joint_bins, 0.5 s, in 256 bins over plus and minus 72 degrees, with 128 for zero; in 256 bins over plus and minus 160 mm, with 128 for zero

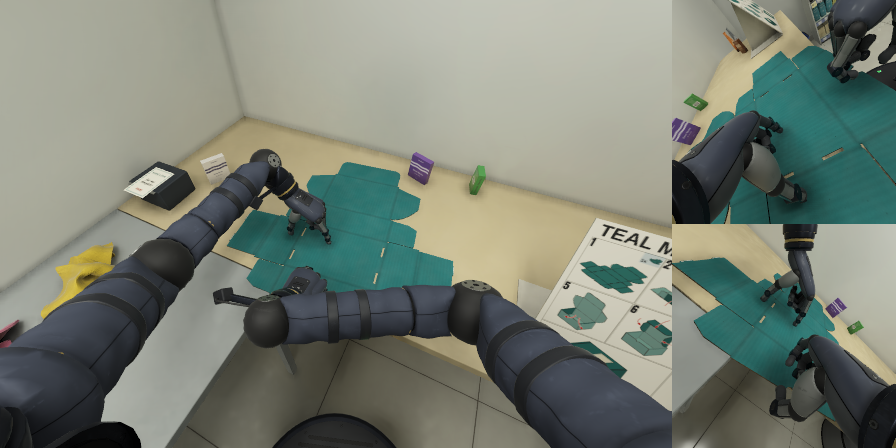R joints 52 -4 -95 98 10 -109 105, 405 112 19, 12 -2 -99, 97 -21 12, 20, tips 17 23 106, 17 71 108, 6 43 74, -10 40 66, -22 39 60. L joints 54 18 -44 51 81 -88 -81, 586 125 15, -7 0 -100, 18 98 -1, 66, tips 15 10 123, 15 -98 126, 6 -44 74, -10 -40 66, -21 -39 60. Torso joints 695. Base. Head 6 49. Camera 126 8 604, 65 7 -75, 10 -99 0

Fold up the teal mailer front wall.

121 128 130 122 120 133 125 52 128 128 128 128 128 128 128 128 128 128 128 128 128 128 128 127 127 128 126 128 130 126 137 128 128 128 129 129 128 128 128 128 128 128 128 128 128 128 128 128 128 128 128 128
